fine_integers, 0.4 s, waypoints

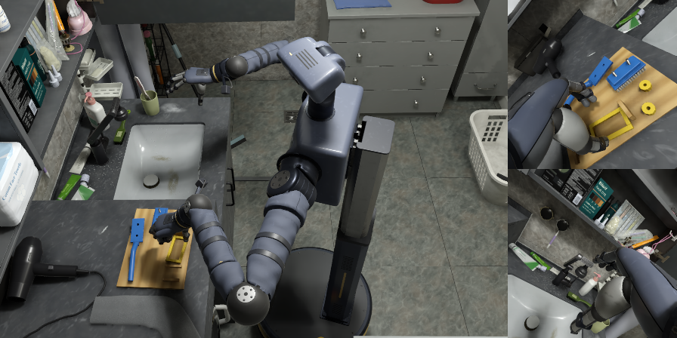R 547 -149 1205, 48 13 -87, 84 22 50, 96, tips 15 -12 123, 21 106 124, 4 106 125, -13 107 122, -28 104 102. L 399 330 1096, 0 0 -100, -99 -13 -1, 60, tips 15 -9 125, 24 -85 126, 6 -85 125, -10 -40 66, -21 -39 60. Base. Camera -105 980 2323, 22 -60 -77, -95 -30 -3
54700,-14937,120535,16831,21943,5885,9600,1501,-1207,12306,2111,10569,12422,395,10637,12531,-1255,10676,12160,-2816,10441,10220,39926,33010,109583,-23562,20696,-25,6025,1503,-943,12469,2388,-8486,12567,633,-8451,12546,-980,-3996,6579,-2141,-3879,5966,0,0,0

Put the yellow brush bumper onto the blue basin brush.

54906,-14998,120428,16846,21949,5873,9600,1492,-1200,12307,2112,10562,12425,393,10631,12533,-1256,10666,12164,-2816,10434,10224,39324,33298,109373,-23551,20872,2,6020,1510,-938,12470,2387,-8506,12567,631,-8470,12549,-984,-3989,6569,-2120,-3870,5972,1,0,-2
